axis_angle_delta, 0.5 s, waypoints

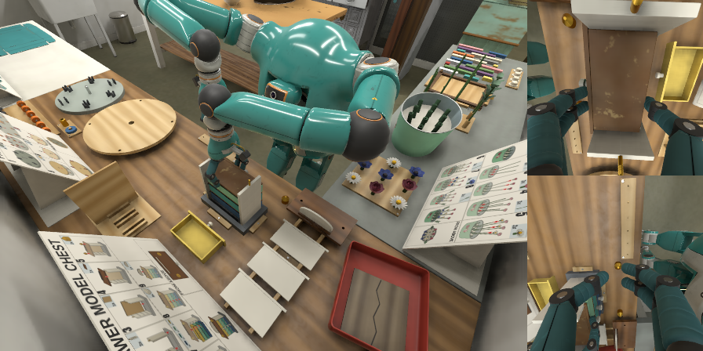R 339 -103 185, -1 0 -100, -100 -2 1, 17, tips 0 -18 146, 12 17 147, -12 16 147. L 442 48 144, -3 0 -100, 100 0 -3, 74, tips 0 48 146, 12 -44 147, -12 -44 147. Base. Camera 728 418 668, -50 -42 -76, -66 75 1

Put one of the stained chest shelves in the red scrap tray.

right gripper: 1.8; thumb: 0.0 -0.1 0.0; index: 0.0 -0.1 0.0; middle: 0.0 0.0 0.0
left position: -3.3 -0.1 1.7; gripper: 5.9; thumb: 0.0 -1.2 -0.1; index: 0.0 0.9 -0.1; middle: 0.0 0.9 -0.1
base: 0.1 0.0 0.0
